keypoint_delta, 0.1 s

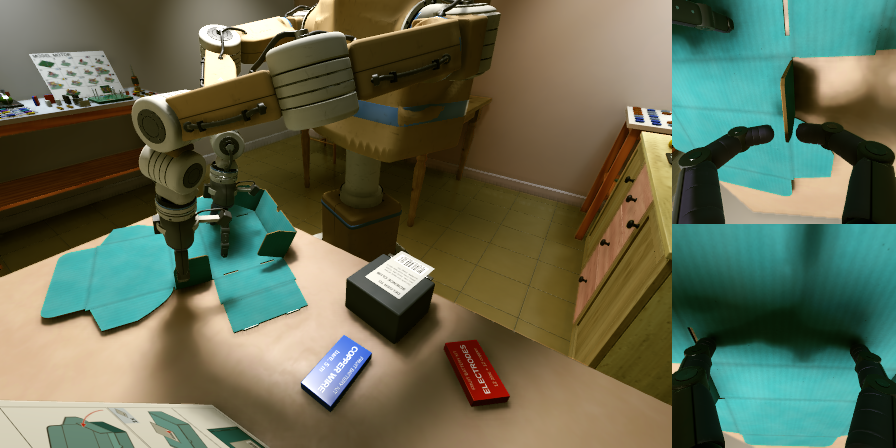R -285 449 637, -22 97 -12, 47 0 -88, 126, tips 0 -75 146, 0 75 146. L -296 405 469, -26 95 16, 41 26 -87, 19, tips 0 19 130, 0 -16 131. Base. Camera 465, 1 54 84, 100 -2 0

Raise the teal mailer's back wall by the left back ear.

R500510502504500495499501509t500510504i500482506 L497514499496497506502501493t500497500i500505500 B500500500
